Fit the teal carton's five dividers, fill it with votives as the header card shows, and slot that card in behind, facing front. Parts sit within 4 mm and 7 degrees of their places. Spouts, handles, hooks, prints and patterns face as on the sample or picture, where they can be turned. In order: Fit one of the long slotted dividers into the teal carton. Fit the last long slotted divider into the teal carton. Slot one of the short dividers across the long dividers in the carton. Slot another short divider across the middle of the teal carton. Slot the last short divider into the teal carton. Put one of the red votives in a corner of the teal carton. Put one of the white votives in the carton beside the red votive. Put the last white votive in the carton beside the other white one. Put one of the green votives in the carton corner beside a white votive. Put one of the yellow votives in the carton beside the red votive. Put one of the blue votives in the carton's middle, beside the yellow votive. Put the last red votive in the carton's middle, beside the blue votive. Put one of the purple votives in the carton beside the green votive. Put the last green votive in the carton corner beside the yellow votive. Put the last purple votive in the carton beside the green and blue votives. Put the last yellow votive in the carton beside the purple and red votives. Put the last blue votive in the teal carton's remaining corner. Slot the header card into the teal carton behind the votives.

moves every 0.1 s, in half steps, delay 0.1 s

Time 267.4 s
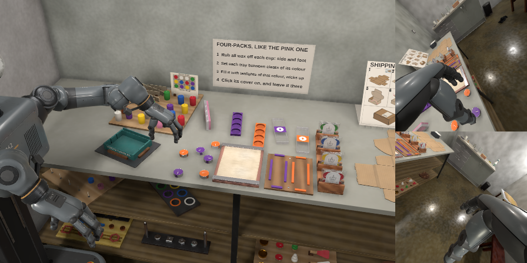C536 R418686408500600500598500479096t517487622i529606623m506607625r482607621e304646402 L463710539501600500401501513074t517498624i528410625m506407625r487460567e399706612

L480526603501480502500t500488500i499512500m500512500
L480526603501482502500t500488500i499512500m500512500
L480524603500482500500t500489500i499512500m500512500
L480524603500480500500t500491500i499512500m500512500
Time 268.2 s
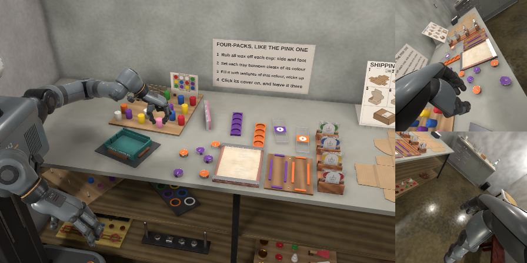C536 R418686408500600500598500479096t517487622i529606623m506607625r482607621e304646402 L454720583501600500401501484022t517475624i525437625m506436625r487460567e366711633

L480528603502480499500t499500500i500501500m500501500r500499500
L480528603502480499500t500499500i500501500m500501500r500499500
L480526603501480502500t501491498i500504499m500504499r500500499
L482526602501482502500t500497500i500499500m500501500r500501500
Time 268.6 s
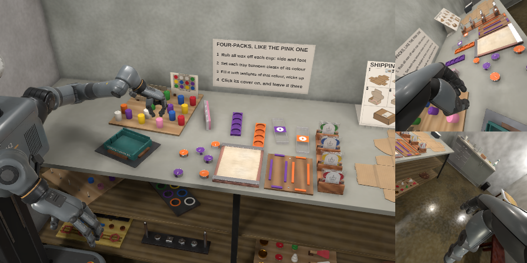C536 R418686408500600500598500479096t517487622i529606623m506607625r482607621e304646402 L449726608501600500405501468015t517470624i525439625m506438625r487459567e348719634

L482528602501482502500m500499500
L480526603501480502500r500500501
L479526602502480499500i500499500
L479526602502480499500
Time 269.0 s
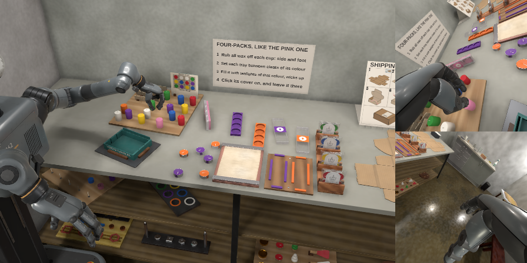C536 R418686408500600500598500479096t517487622i529606623m506607625r482607621e304646402 L445731628500600500410500457012t517467623i525438625m506439624r487460567e342721633

L479526602500480500500
L481526601501480502500
L482526602503480501500
L480526603502480499500
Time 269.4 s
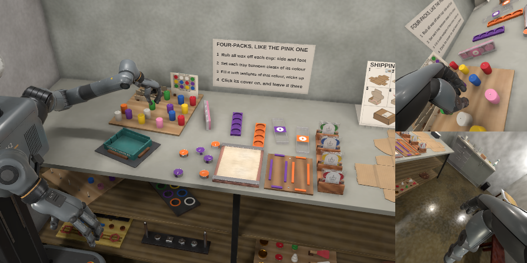C536 R418686408500600500598500479096t517487622i529606623m506607625r482607621e304646402 L441737650500600500417500444013t517468623i525438625m506438624r487460567e336724631

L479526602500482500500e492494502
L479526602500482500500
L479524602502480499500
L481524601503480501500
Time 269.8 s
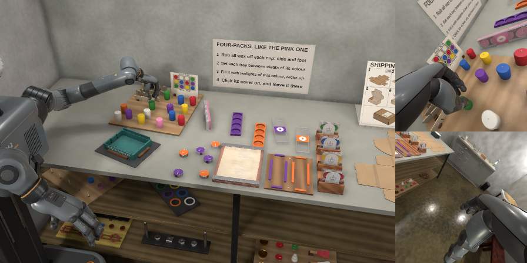C536 R418686408500600500598500479096t517487622i529606623m506607625r482607621e304646402 L436742673500600499426500433013t517468623i525438625m506438624r487460567e335723632

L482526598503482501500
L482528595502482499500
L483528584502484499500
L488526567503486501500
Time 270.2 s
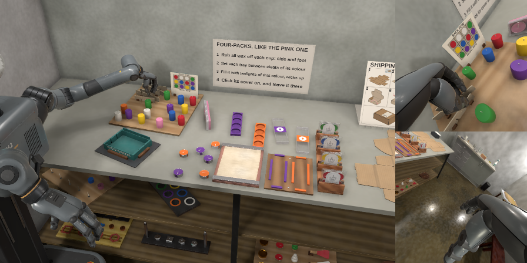C536 R418686408500600500598500479096t517487622i529606623m506607625r482607621e304646402 L432748694500600499436500423013t517468623i525438625m506438624r487460567e339721633

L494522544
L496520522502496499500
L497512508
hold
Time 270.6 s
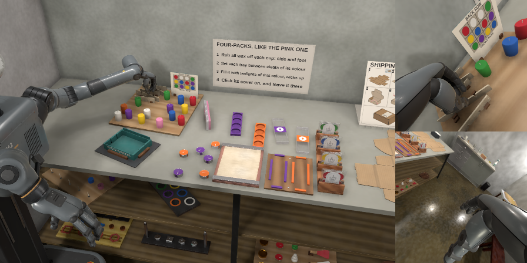C536 R418686408500600500598500479096t517487622i529606623m506607625r482607621e304646402 L430753705500600500442500419013t517468623i525438625m506438624r487460567e343721633

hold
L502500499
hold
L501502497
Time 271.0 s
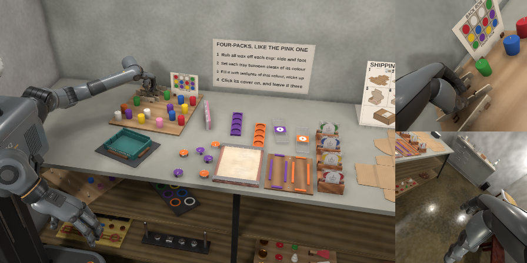C536 R418686408500600500598500479096t517487622i529606623m506607625r482607621e304646402 L430754705500600500442500419013t517468623i525438625m506438624r487460567e343721633

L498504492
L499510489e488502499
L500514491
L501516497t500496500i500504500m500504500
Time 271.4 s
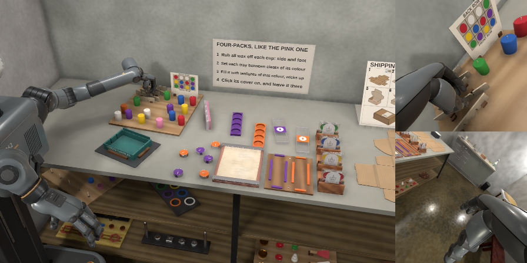C536 R418686408500600500598500479096t517487622i529606623m506607625r482607621e304646402 L430756703500600500442500419013t517468623i525438625m506438624r487460567e341722633

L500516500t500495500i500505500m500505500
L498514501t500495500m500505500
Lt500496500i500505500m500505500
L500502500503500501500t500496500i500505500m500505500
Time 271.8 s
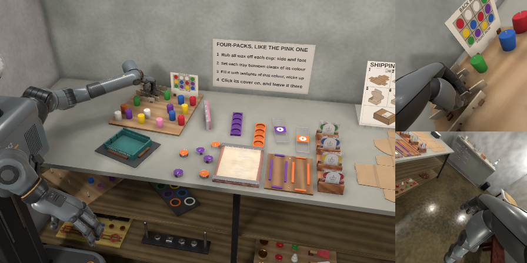C536 R418686408500600500598500479096t517487622i529606623m506607625r482607621e304646402 L430759703500600500442500419002t517463624i524443625m506444625r487460567e341722632

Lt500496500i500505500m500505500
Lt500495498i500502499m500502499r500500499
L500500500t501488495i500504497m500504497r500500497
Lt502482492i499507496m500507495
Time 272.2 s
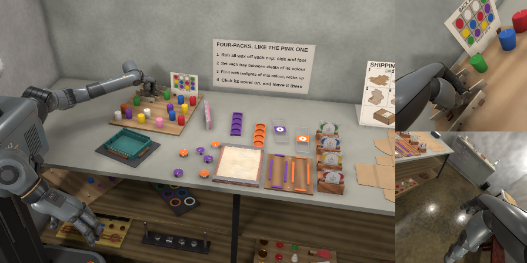C536 R418686408500600500598500479096t517487622i529606623m506607625r482607621e304646402 L430759703500600502442501419000t517462624i524446625m506446625r487460567e341723632

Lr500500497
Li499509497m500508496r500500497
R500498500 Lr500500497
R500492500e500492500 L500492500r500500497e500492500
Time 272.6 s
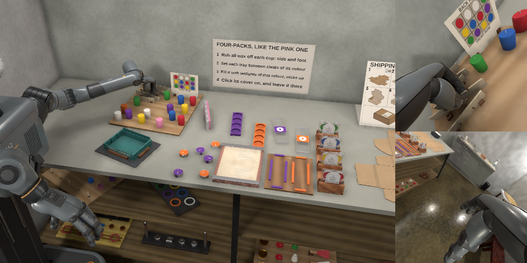C536 R418686408500600500598500479096t517487622i529606623m506607625r482607621e304646402 L430759703500600501442501419000t516460623i524446624m506446624r487460563e341723632

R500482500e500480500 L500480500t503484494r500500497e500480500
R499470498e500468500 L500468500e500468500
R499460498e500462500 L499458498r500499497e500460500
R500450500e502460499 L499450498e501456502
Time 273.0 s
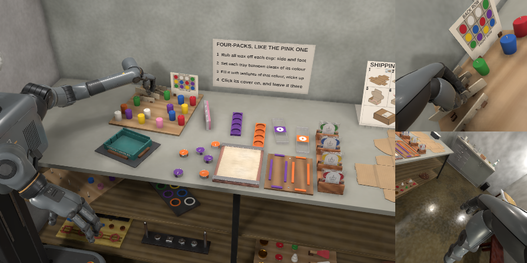C536 R418681408500600500598500479096t517487622i529606623m506607625r482607621e304642401 L430754703500600501442501419000t517460623i524446624m506446624r487460559e341719632

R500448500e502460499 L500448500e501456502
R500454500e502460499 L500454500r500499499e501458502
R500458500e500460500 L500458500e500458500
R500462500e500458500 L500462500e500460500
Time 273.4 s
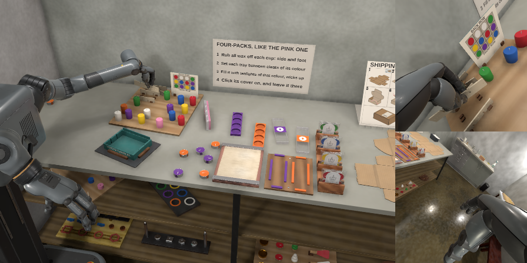C536 R418670408500600500598500479096t517487622i529606623m506607625r482607621e304633401 L430743703500600501442501419000t517460623i524446624m506446624r487458557e341709632

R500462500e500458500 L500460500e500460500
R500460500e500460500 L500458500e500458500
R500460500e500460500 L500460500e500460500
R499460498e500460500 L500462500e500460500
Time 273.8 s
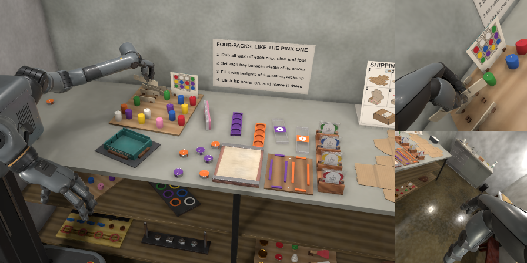C536 R418661408500600500598500479096t517487622i529606623m506607625r482607621e304622401 L430733703500600501442501419000t517460623i524446624m506446624r487458557e341698632

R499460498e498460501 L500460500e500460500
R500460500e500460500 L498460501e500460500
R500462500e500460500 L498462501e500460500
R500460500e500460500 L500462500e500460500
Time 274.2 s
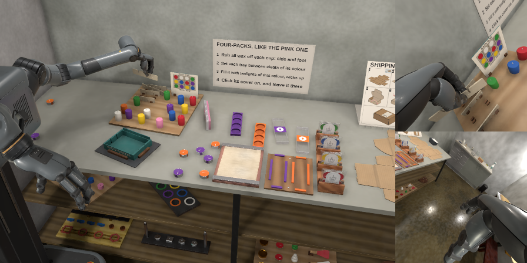C536 R418652408500600500598500479096t517487622i529606623m506607625r482607621e304614401 L430725703500600501442501419000t517460623i524446624m506446624r487458557e341689632

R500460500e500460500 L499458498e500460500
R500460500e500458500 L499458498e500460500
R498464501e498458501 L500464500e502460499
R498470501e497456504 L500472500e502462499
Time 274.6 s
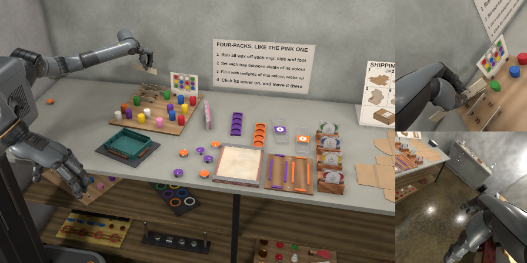C536 R418643408500600500598500479096t517487622i529606623m506607625r482607621e304605401 L430716703500600501442501419000t517460623i524446624m506446624r487458557e341681632

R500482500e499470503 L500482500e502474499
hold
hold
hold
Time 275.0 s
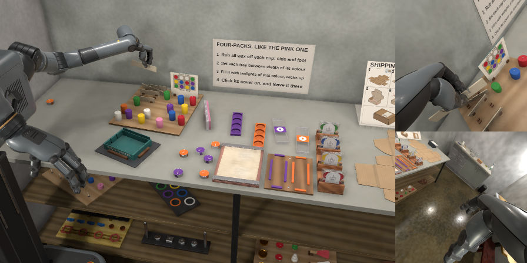C536 R418641408500600500598500479096t517487622i529606623m506607625r482607621e304601402 L430714703500600501442501419000t517460623i524446624m506446624r487458557e341677632

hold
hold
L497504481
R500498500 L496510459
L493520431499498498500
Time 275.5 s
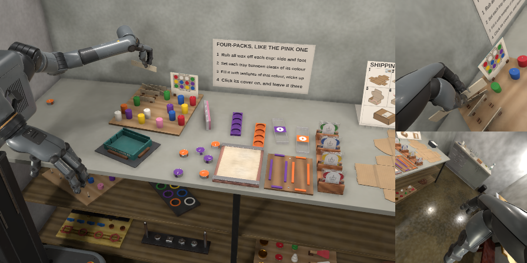C536 R418641408500600500598500479096t517487622i529606623m506607625r482607621e304601402 L429715701500600501442501419000t517460623i524446624m506446624r487458557e339679631

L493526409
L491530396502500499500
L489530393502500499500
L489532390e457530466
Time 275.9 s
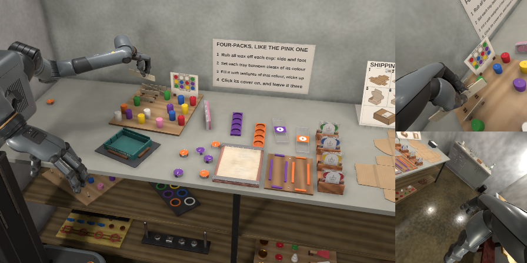C536 R418641408500600500598500479096t517487622i529606623m506607625r482607621e304601401 L428720681501600503442503418000t517460623i524446624m506446624r487458557e329688624

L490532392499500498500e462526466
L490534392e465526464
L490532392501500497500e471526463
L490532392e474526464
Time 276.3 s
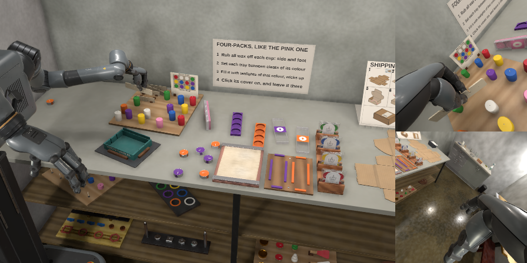C536 R418641408500600500598500479096t517487622i529606623m506607625r482607621e304601401 L425728658503600503443504418000t517460623i524446624m506446624r487458557e321693616

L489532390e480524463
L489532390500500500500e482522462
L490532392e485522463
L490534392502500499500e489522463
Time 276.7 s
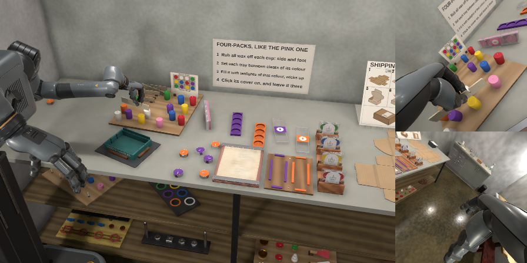C536 R418641408500600500598500479096t517487622i529606623m506607625r482607621e304601401 L424734637504600504443506418000t517460623i524446624m506446624r487458557e317697610

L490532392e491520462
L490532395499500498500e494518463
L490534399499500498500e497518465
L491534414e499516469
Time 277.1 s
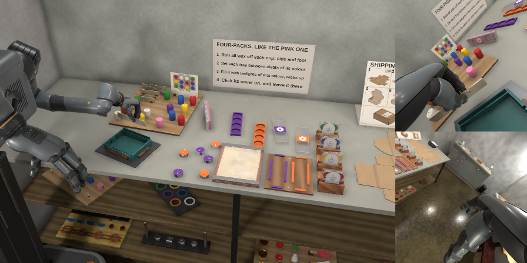C536 R418641408500600500598500479096t517487622i529606623m506607625r482607621e304601402 L422741614505600506444507418000t517460623i524446624m506446624r487458557e315702602

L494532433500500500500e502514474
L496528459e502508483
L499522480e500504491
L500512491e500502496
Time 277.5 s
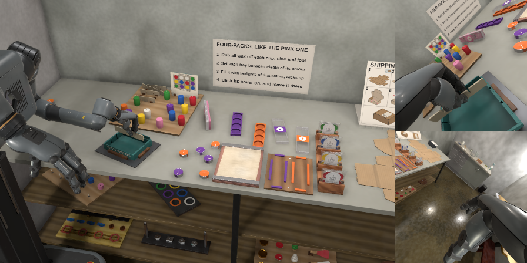C536 R418641408500600500598500479096t517487622i529606623m506607625r482607621e304601401 L420748599505600506444508417000t517460623i524446624m506446624r487458557e315705596

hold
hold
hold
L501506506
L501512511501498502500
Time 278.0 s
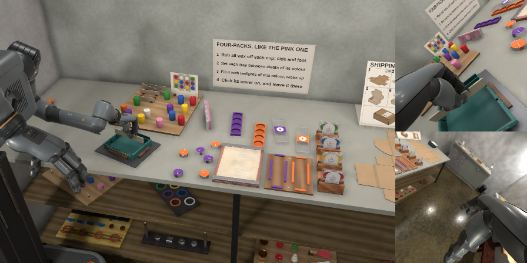C536 R418641408500600500598500479096t517487622i529606623m506607625r482607621e304601401 L420749598505600506444508418000t517460623i524446624m506446624r487458557e316705595

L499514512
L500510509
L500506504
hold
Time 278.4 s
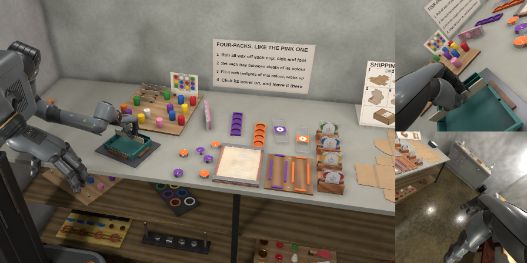C536 R418641408500600500598500479096t517487622i529606623m506607625r482607621e304601401 L420752601504600506445507417000t517460623i524446624m506446624r487458557e316705596

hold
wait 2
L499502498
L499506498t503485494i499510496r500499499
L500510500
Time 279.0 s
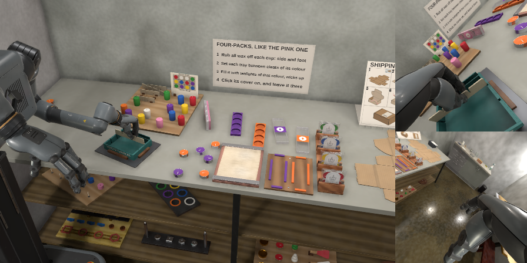C536 R418641408500600500598500479096t517487622i529606623m506607625r482607621e304601401 L420753600504600506445507417000t517460623i524446624m506446624r486458557e316705595

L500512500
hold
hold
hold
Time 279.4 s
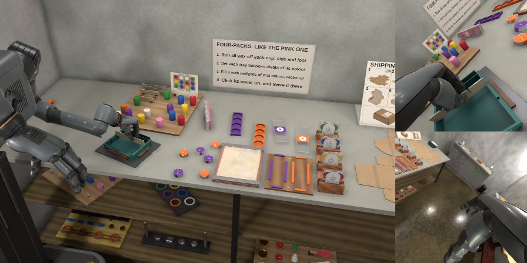C536 R418641408500600500598500479096t517487622i529606623m506607625r482607621e304601401 L420754600504600506445507417000t517460623i524446624m506446624r486457556e316705595

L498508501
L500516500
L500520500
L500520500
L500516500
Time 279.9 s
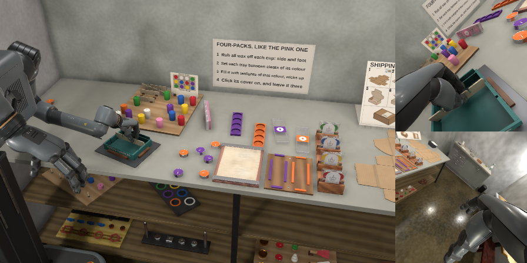C536 R418641408500600500598500479096t517487622i529606623m506607625r482607621e304601401 L420758600504600506445507417000t517460623i524446624m506446624r486457556e316705595

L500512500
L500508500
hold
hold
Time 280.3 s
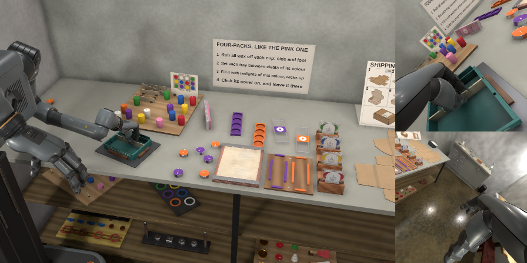C536 R418641408500600500598500479096t517487622i529606623m506607625r482607621e304601401 L420760600504600506445507417000t517460623i524446624m506446624r486457556e316706594

Lt502489496i499507497m500505497
Lt501496499i500502499m500502499
L500502500t500501500i500499500m500499500
Lt500501500i500499500m500499500
Lt500502500i500498500m500498500
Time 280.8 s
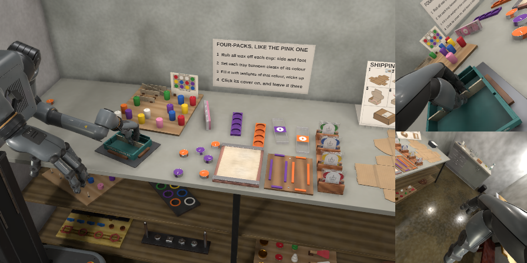C536 R418641408500600500598500479096t517487622i529606623m506607625r482607621e304601401 L420760600504600506445508417000t517462623i524445624m506445624r486457556e316706594

L500498500t500502500i500498500m500497500
L500482500t500505500i501495500m500495500r500501502e500496509
L498464505m500495500r500501505
L500452525502502499500r500501506
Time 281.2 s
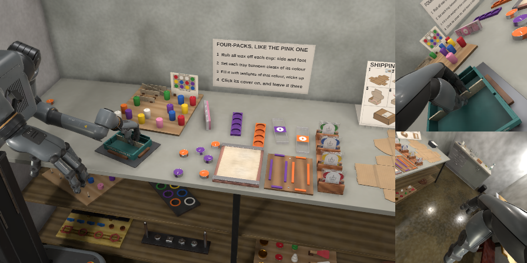C536 R418641408500600500598500479096t517487622i529606623m506607625r482607621e304601401 L420757600504600506445508417008t517465623i525441624m506441624r486458557e316705596

L499448550i500498500r500501505
L498454578502500499500r500501505
L498464598502500499500r500501504
L498470607504502498500r500501503e486470541
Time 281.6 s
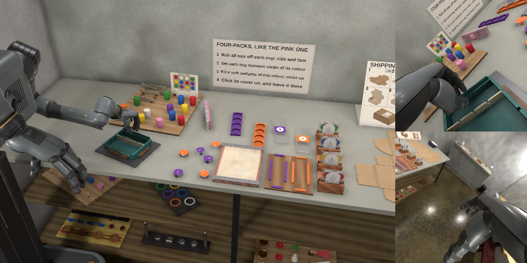C536 R418641408500600500598500479096t517487622i529606623m506607625r482607621e304601401 L420747613505600507444509418012t517467623i525439624m506439624r487459564e313701601

L497472610504502498500e487466543
L497472610503502496500r500500501e489468540
L497474610503502496500e492470536
L495474611504502498500e495472534
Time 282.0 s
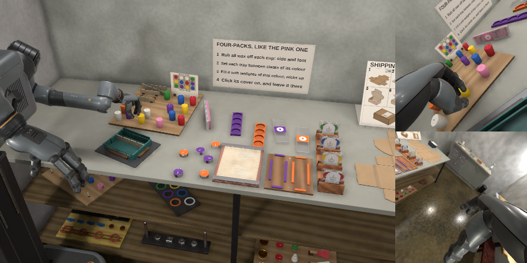C536 R418641408500600500598500479096t517487622i529606623m506607625r482607621e304601402 L419741637507599509443511419012t517467623i525438624m506439624r487460566e311694610

L495474611504500498500e499472532
L495474611504500498500e503470532
L497474610504502498500e506470533
L497474610505502497500e511472533
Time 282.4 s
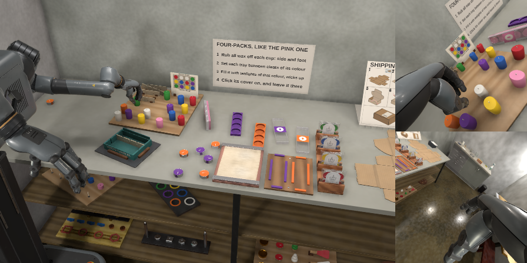C536 R418641408500600500598500479096t517487622i529606623m506607625r482607621e304601402 L419735661508599511442513420012t517467623i525438624m506439624r487459566e312688618

L496474608e512472532
L496474608504500498500e517470532
L495474611504502498500e521470532
L495474611504502498500e526468532
